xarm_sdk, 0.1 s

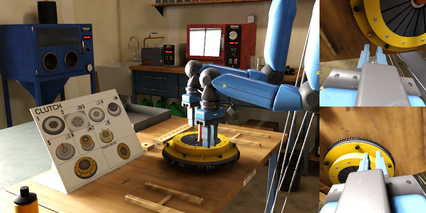R 419 -205 945, 0 0 -100, -75 -66 -1, 17. L 382 65 946, 0 0 -100, -78 -62 0, 18. Base. Camera 516 1194 1343, 3 -97 -23, -100 -3 -1
right.set_servo_cartesian([418.9, -205.2, 944.9, -179.7, 0.1, -48.4])
right.set_gripper_position(154)
left.set_servo_cartesian([382.4, 64.9, 946.1, -180.0, -0.1, -51.6])
left.set_gripper_position(162)
base.move(0.0, 0.0, 0.0)

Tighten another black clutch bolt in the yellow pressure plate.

right.set_servo_cartesian([407.5, -208.3, 945.6, -180.2, -0.1, -20.1])
left.set_servo_cartesian([394.1, 67.8, 946.9, -180.0, -0.1, -24.0])
